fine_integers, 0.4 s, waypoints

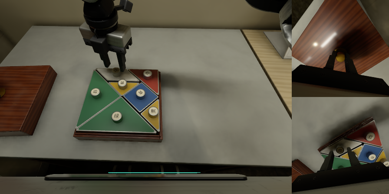R 410 94 959, 1 0 -100, -34 -94 0, 42. L 338 455 924, -1 0 -100, 83 56 -1, 28. Base. Head 0 58. Camera 109 0 1257, 53 0 -85, 0 -100 0
41022,9443,95938,30940,-5438,137,4170,33783,45522,92420,-14722,-27701,59,2764,0,0,0,-4,10130

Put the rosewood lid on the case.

41033,3862,99793,30925,-5436,134,5092,33787,45527,92469,-14716,-27697,70,0,-10,0,1,-2,10127
